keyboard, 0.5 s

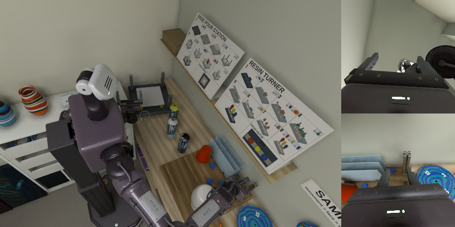R 479 989 341, 70 60 38, 48 -1 -88, 46. L -154 745 722, 0 -100 0, -99 0 -12, 110. Base. Camera 1174, 7 78 63, 100 -9 0

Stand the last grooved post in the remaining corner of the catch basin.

R> d40 f16 s10 i2 e2 l1
